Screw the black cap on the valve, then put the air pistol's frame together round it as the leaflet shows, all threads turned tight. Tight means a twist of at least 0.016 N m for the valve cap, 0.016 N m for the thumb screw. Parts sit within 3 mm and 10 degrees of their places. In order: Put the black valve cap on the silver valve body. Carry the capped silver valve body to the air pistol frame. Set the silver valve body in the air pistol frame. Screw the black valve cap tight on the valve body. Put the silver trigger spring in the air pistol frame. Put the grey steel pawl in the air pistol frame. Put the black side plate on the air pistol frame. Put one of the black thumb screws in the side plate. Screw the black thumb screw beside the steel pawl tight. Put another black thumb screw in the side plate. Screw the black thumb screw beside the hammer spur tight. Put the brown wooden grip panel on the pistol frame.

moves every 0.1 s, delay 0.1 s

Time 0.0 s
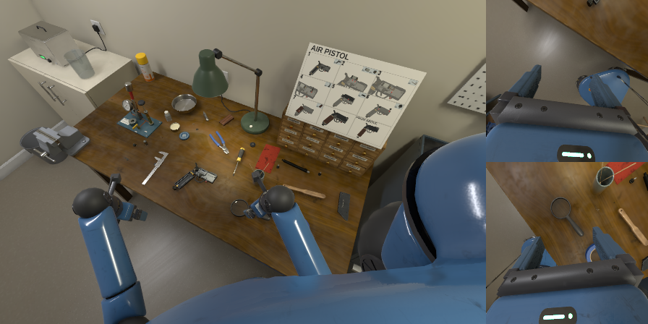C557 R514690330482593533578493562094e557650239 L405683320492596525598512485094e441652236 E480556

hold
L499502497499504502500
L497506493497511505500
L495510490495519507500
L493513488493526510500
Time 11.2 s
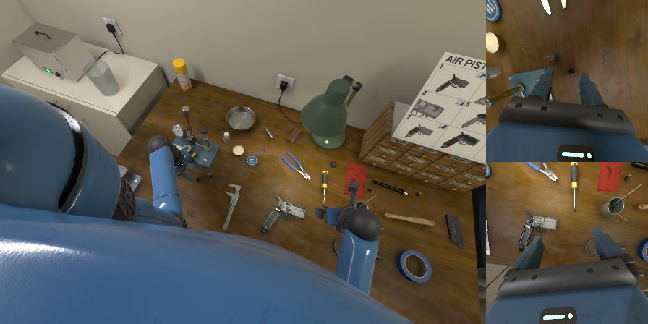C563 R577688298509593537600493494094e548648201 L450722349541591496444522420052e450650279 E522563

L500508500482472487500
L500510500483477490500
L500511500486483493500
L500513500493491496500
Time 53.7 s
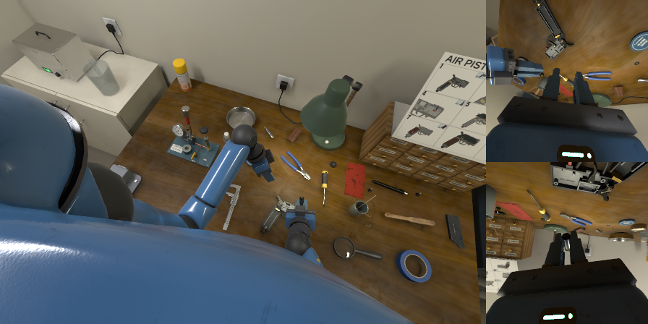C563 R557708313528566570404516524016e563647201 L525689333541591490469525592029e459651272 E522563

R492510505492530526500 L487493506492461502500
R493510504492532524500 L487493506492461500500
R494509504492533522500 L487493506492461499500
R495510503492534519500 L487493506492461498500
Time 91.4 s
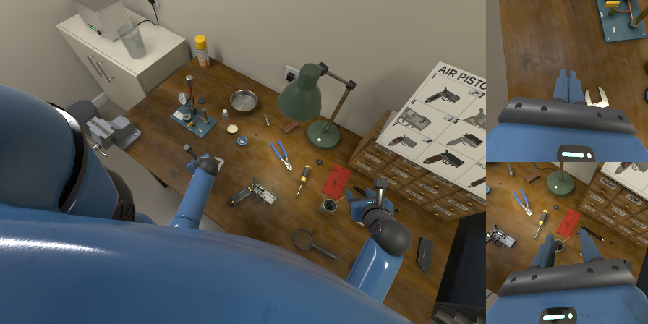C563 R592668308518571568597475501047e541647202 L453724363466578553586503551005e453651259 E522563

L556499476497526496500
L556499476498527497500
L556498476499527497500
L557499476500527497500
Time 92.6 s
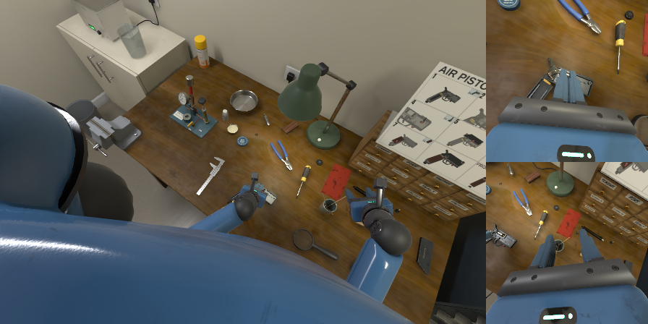C563 R592668308518571568597475501047e541647202 L525722331535572559586500449005e441650257 E522563

L528518488502508499500
L515520493501504499500
L505518497
L500510499
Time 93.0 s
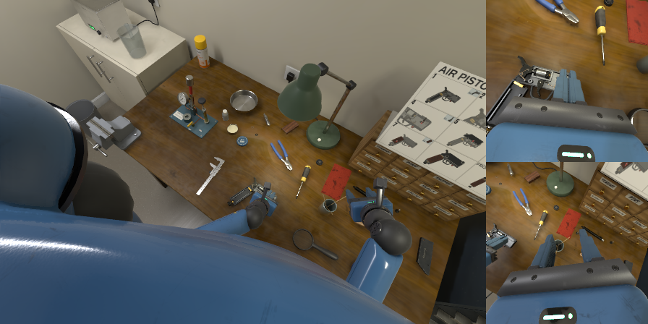C563 R592668308518571568597475501047e541647202 L532729328540571559582501443005e446650260 E522563

hold
L500500500
hold
hold
L501502500
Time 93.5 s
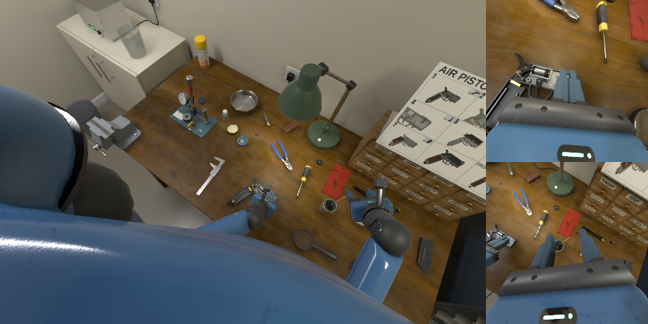C563 R592668308518571568597475501047e541647202 L532731328540571558582500443005e447651261 E522563

L501505500
L501506500500499500500
L501506500
L500506499
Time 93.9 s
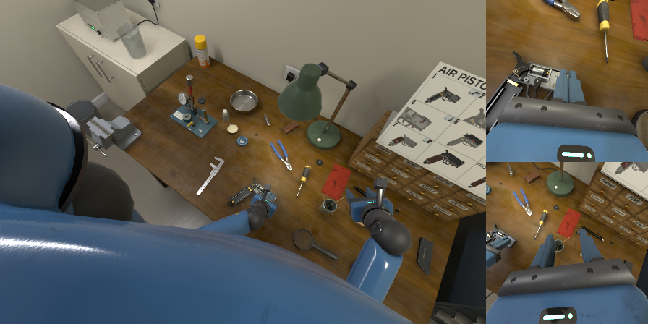C563 R592668308518571568597475501047e541647202 L533734328539571559583500444005e449651262 E522563

L500505499
L500503500
L500502500
hold
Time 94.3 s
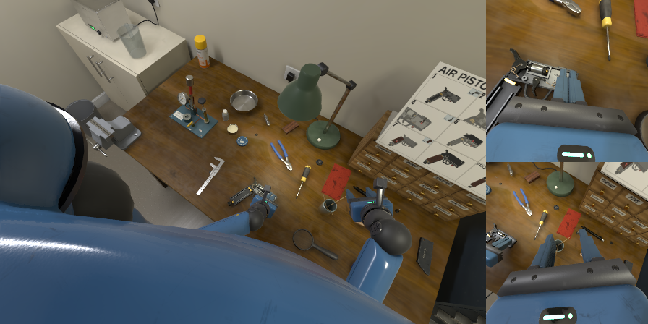C563 R592668308518571568597475501047e541647202 L533735328539571559583500444005e449651262 E522563

L500501499
L499501499
L499501499
L499501499
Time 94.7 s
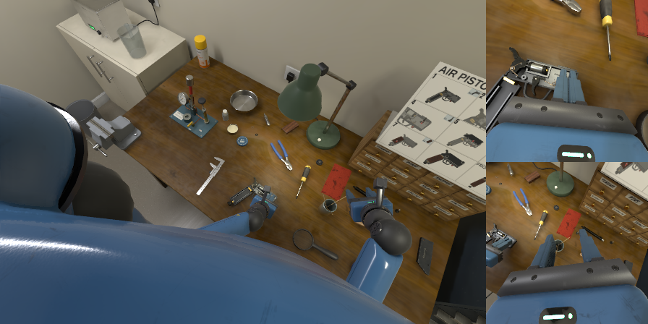C563 R592668308518571568597475501047e541647202 L532736327539571559583500444005e449651262 E522563

hold
L500502500500500500505
hold
hold
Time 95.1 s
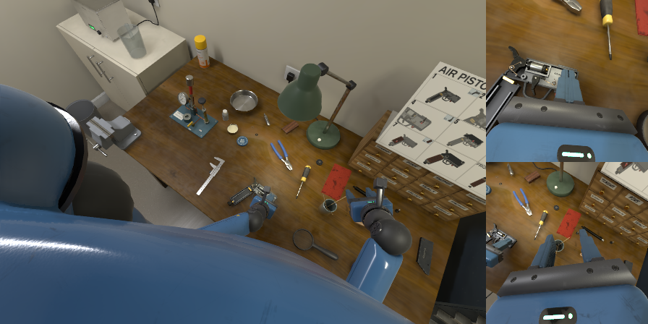C563 R592668308518571568597475501047e541647202 L532736327540571559583500444001e450651263 E522563

hold
L500500500
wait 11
L500498500
L500496500
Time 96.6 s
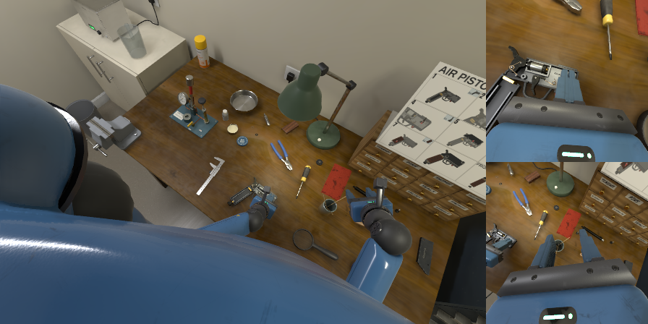C563 R592668308518571568597475501047e541647202 L532736327539571559583500444001e449651262 E522563

L500495500
L500496500500500500540
L500494500500500500540
L500493500500500500540
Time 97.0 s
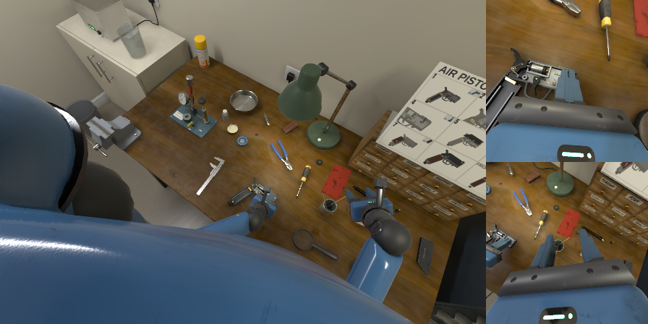C563 R592668308518571568597475501047e541647202 L532734327539571559583500444001e448651262 E522563

L500493500500500500540
L500494500500500500531
L500494500
L500495500
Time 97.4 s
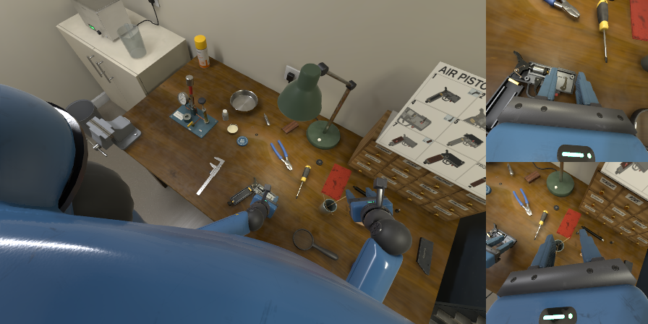C563 R592668308518571568597475501047e541647202 L532731327539571559583500444041e447651261 E522563

hold
L500499500
hold
hold
R511500495500501501500 L500489500499499499500
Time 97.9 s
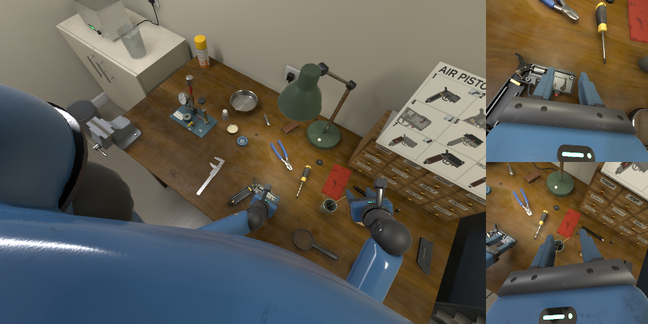C563 R592668308518571568597475501047e541647202 L532730327539571559583500444047e447650261 E522563

R524499489499502502500 L499478500498496497500
R537499484499504503500 L497475501493488490500
R547499480498506503528 L495476503489480483500
R554500476497507504500 L492478505486474479500
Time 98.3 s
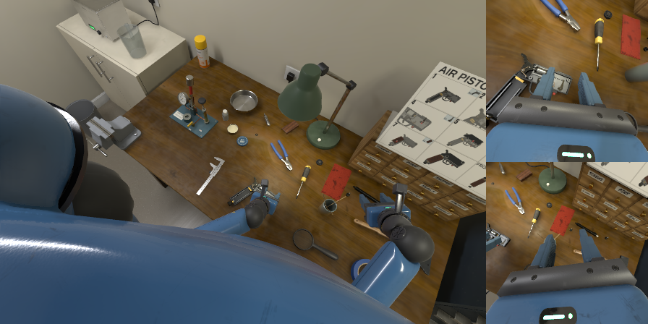C563 R607668301519573566598479496047e540649211 L531720328540571558590483460047e442650258 E522563

R557500475497508505500 L490480505485472477500
R559499474497510506500 L490483505485471477500
R559499474497511507500 L490485506485471477500
R559499474497511506500 L490485506485471477500
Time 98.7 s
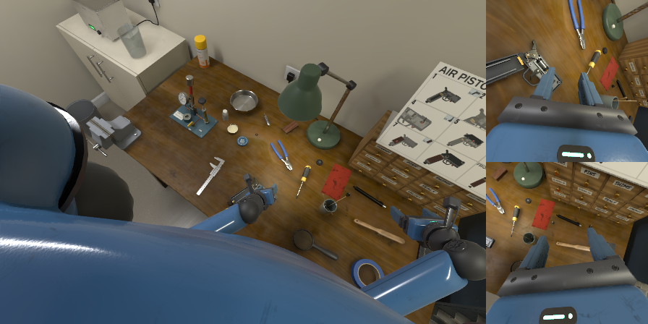C563 R629668291521577561598486485075e548651221 L527713330539571559587451502047e439649256 E522563

R558499474496512506500 L489486505485471477500
R558499474496512506500 L489488505485471476500
R558499474497512505500 L489489505485471476500
R559499474497511505500 L490488506485471477500
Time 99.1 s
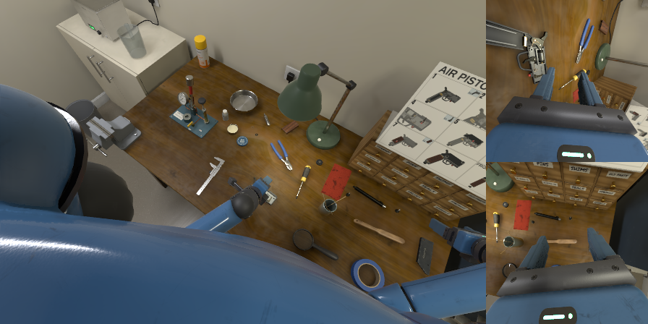C563 R658667278523582553594495466075e572649229 L522707332538571559546430554047e436648251 E522563

R557499475497510505500 L491488506486472477500
R554499477497509503500 L490489505486471477500
R549499479498507502500 L490490504485471476500
R540499482499505501500 L490490505485471476500
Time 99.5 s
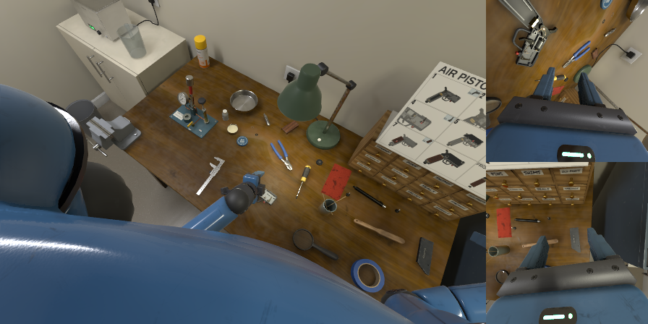C563 R682667267524585547589500455075e592643230 L517702335538571559492439579047e435647248 E522563

R530499486499504501500 L490489505485471477500
R516499493 L490489505486471476500
L490490505486471476500
L490490505485472476500
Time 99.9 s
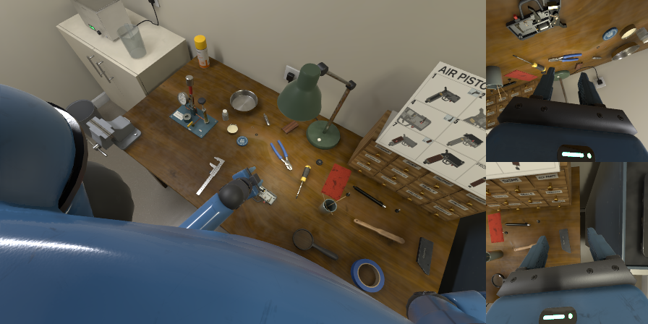C563 R690667263524586546588501452075e599639229 L514698337537571560445465576047e435647246 E522563

R499500501 L491490505486471476500
L491490504486471477500
L491490504486471477500
L490490505486471476500
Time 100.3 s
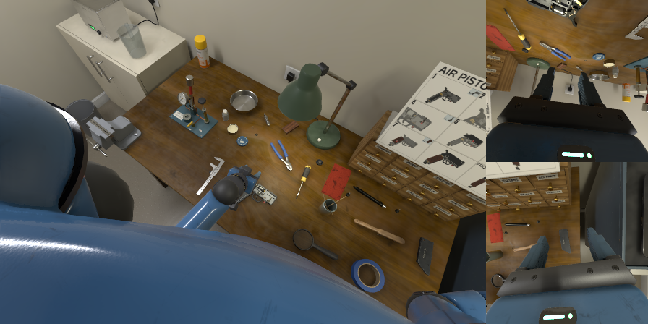C563 R690667263525586545587500452075e599639229 L509693339536571560409511541047e436646243 E522563

L490490505486471476500
L490490505486471476500
L491489505486471476500
L490489505486471476500
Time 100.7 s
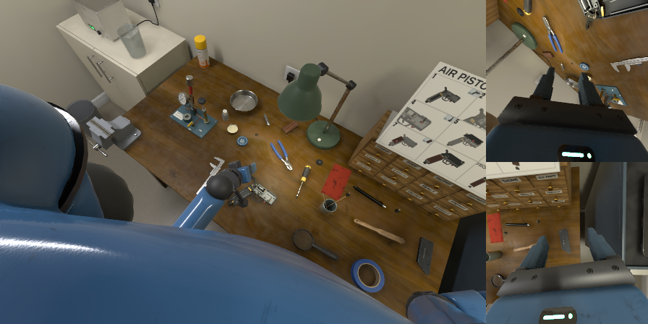C563 R690667263525586545587500452075e599639229 L505688341535571561413549493047e437646241 E522563

L490489505486471476500
L490489505486471476500
L490489505486471476500
L489488505486471476500
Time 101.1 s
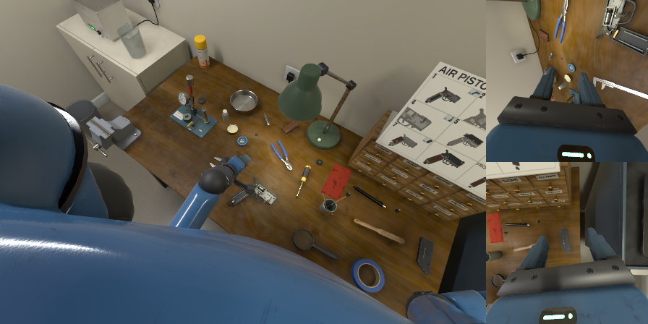C563 R690667263525586545587500452075e599639229 L500683343535572560450569448047e440646239 E522563

L489488506487471476500
L488488506487471476500
L488487506487471476500
L487486507487471476500
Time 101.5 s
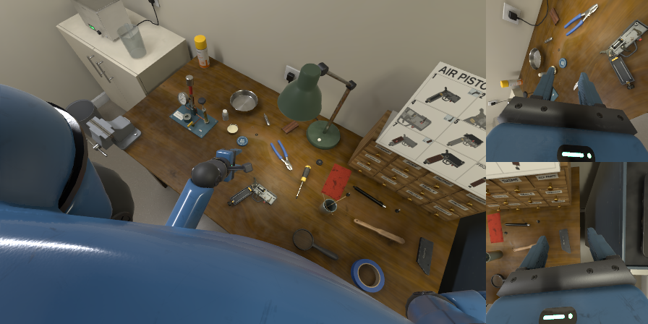C563 R690667263525586545587500452075e599639229 L495678346534572561505563423047e443646238 E522563

L487485507487471476500
L487485507488473477500
L487486507489476480500
L488487506491481484500
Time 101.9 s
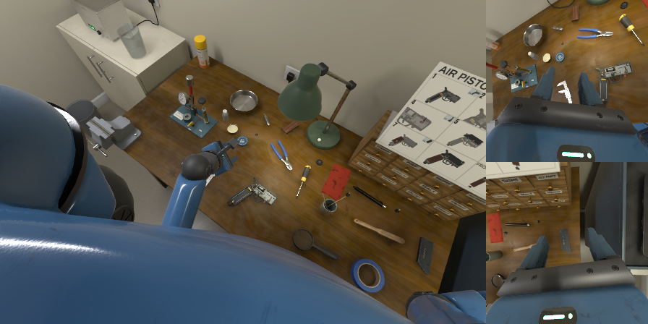C563 R690667263525586545587500452075e599639229 L489671349534571561555538426047e447647238 E522563

L489489505493485487500
L493493503496491493500
hold
hold
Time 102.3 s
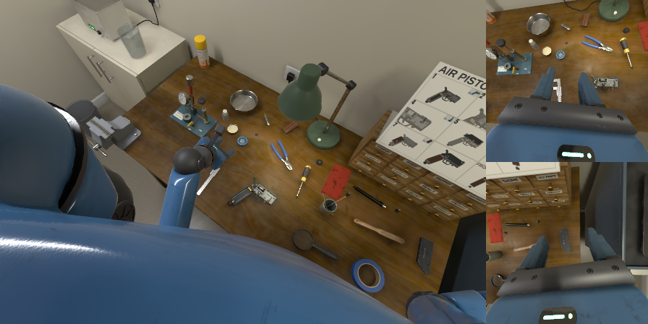C563 R690667263525586545587500452075e599639229 L487668350534572561569525432047e449647239 E522563

hold
B501504500
B504515500
B507525500
B507527500
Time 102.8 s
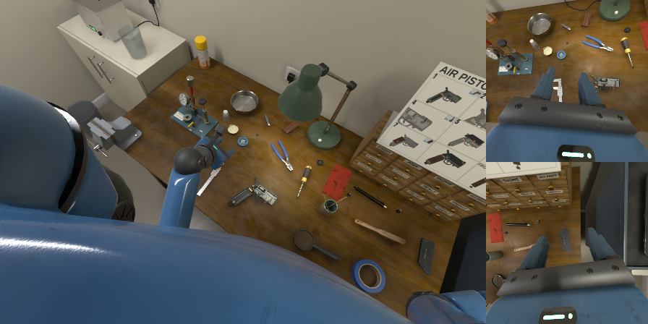C563 R689668264524586546587501452075e596639232 L486668351533572562569526432047e445647242 E522563

B504518500
hold
hold
hold
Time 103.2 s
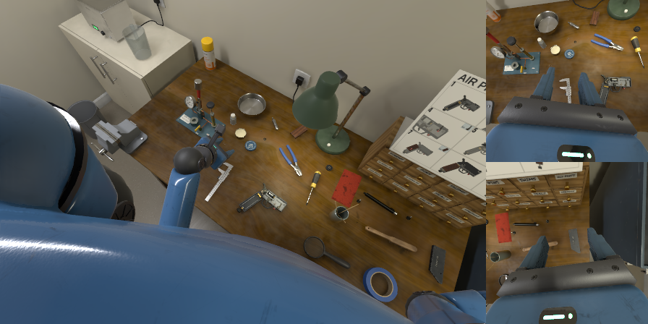C564 R692665262526586545587499452075e603639227 L488669349534572561569525432047e453647237 E522563

hold
hold
hold
hold
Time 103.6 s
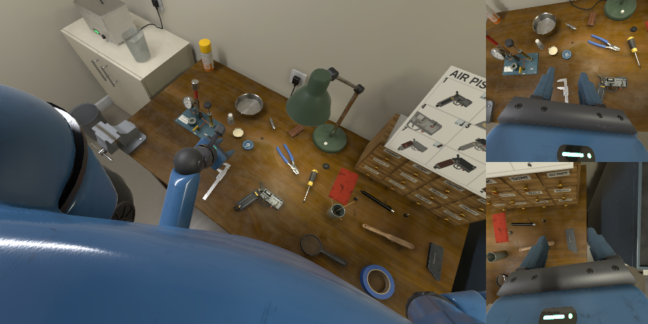C563 R690668264524586546587501452075e598639230 L486668351533572561569526432047e447647241 E522563

hold
hold
hold
R502504498 L502501498
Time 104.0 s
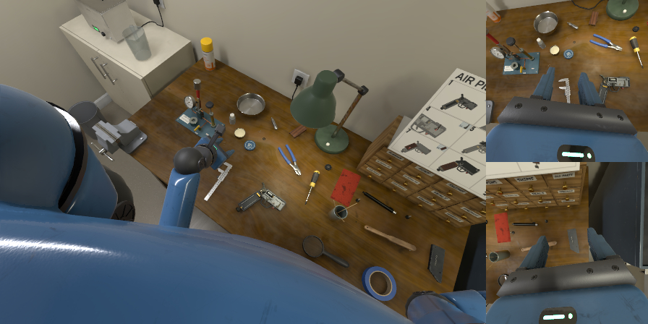C563 R691667263525586545587500452075e600639228 L487668350534572561569525432047e450647239 E522563

R500508500e500509500 L500508500e500509500
R498515502e501518500 L498517502e500518501
R498521502e500522500 L498523502e500522500
R500525501e499521500 L500526501e500520498
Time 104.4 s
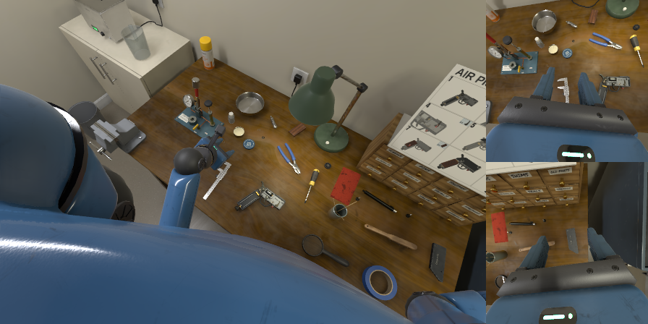C563 R690668263525586545587501452075e599639229 L486668351533572561569526432047e449647240 E522563

R501524499e499520500 L501523499e500519499
R501520499e500520500 L501519498e500519499
R500518499e500520500 L500518499e500520500
R499519500e500520500 L499519500e500520500
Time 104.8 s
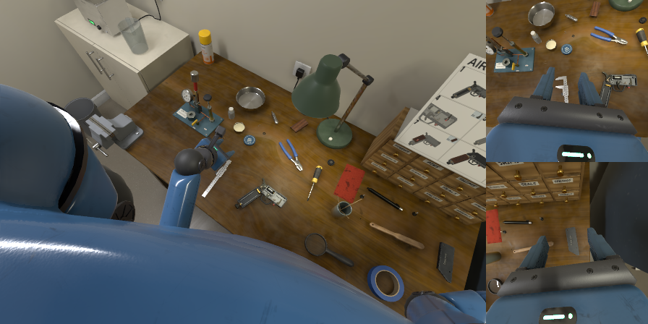C563 R690669263525586545587500452075e599641229 L486670350534572561569526432047e449648239 E522563

R499518500e500520500 L499518501e500520501
R500513500e502519500 L500514500e500520502
R500505500 Le500512502
L500500500
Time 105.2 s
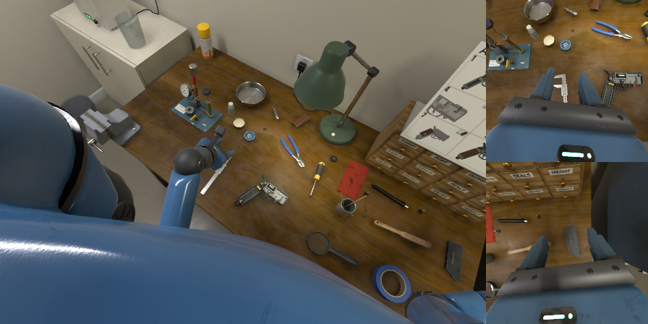C563 R690667263525586545588500452075e599640229 L487668350534572561569526432047e449647239 E522563

hold
hold
hold
E499500
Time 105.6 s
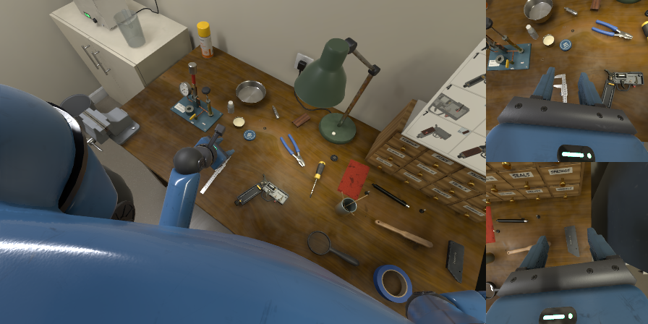C563 R690667263525586545587500452075e599639229 L487668351534572561569526432047e449647240 E522563

E483500
E455500
E420500
E391500
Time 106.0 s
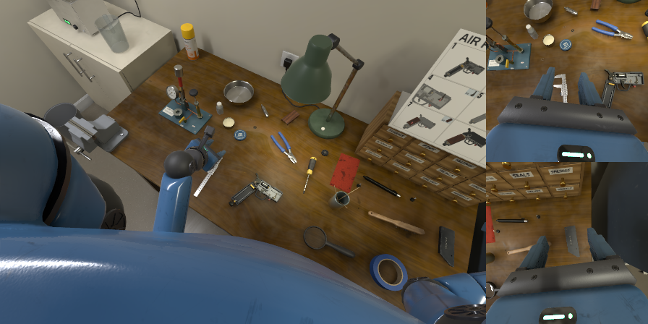C563 R683667293517586549594500466075e599639245 L468668347523572566579526444047e449647231 E512563

E374500
E372500
E386500
E413500
